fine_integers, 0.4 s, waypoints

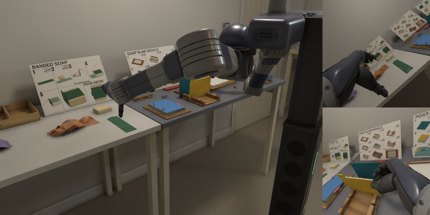R 507 -465 142, 31 77 -56, 95 -27 17, 13, tips 15 33 125, 21 61 125, 4 60 125, -12 61 121, -28 63 110. L 473 361 224, 46 -29 -84, -72 44 -54, 96, tips 15 12 123, 21 -106 124, 4 -106 125, -13 -107 122, -28 -104 102. Base. Camera -256 995 583, 58 -72 -38, -78 -62 -2
50716,-46479,14172,-18809,-15614,-11425,1256,1514,3295,12463,2080,6065,12491,448,6036,12502,-1203,6130,12143,-2775,6341,10961,47283,36128,22401,-13595,24181,-7174,9600,1505,1202,12308,2108,-10568,12423,399,-10622,12529,-1253,-10687,12156,-2814,-10439,10221,0,0,0

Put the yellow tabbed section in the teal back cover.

51631,-43957,12421,-18789,-15685,-11303,1257,1511,3293,12464,2078,6066,12489,447,6024,12496,-1201,6135,12141,-2778,6344,10959,47271,36144,22399,-13595,24179,-7182,9600,1505,1199,12309,2110,-10568,12423,399,-10622,12529,-1255,-10687,12156,-2816,-10439,10221,0,4,-4
